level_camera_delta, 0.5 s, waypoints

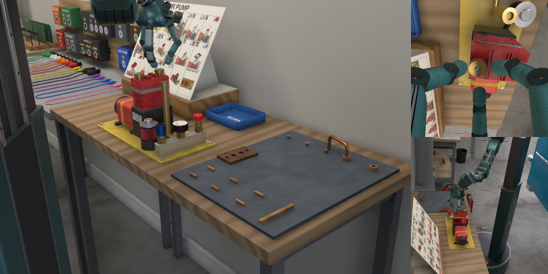R -138 261 1204, 0 100 0, -97 0 -25, 36, tips 0 -26 152, 23 13 152, -23 13 152. Base. Camera 468, -1 38 93, 100 3 0

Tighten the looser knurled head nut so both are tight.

R466498473500435499501t500500500i500500500m500500500 B500500500
